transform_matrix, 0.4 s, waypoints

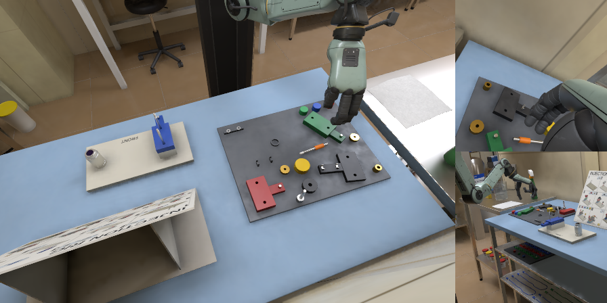R 454 424 115, 0 0 -100, 99 10 0, 64, tips 19 15 148, 31 98 150, 8 98 150, -14 49 79. Base. Camera 936 246 600, -51 -14 -85, -20 98 -4
matrix: -0.102 0.995 -0.005 0.454 0.995 0.102 0.003 0.424 0.004 -0.004 -1.000 0.115; gripper: 0.064; thumb: 0.019 0.015 0.148; index: 0.031 0.098 0.150; middle: 0.008 0.098 0.150; ring: -0.014 0.049 0.079
base: 0.000 0.000 0.000

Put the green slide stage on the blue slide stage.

matrix: 0.328 0.945 -0.001 0.455 0.945 -0.328 0.003 0.425 0.003 -0.002 -1.000 0.097; thumb: 0.020 0.014 0.148
